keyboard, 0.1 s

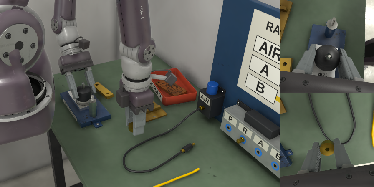R 5 552 684, 0 100 1, 46 1 -89, 30. L -154 582 877, 32 77 -55, -86 0 -50, 47. Base. Camera 1424, 2 55 83, 100 -3 0

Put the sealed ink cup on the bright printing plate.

R> x30 L> f2 x10
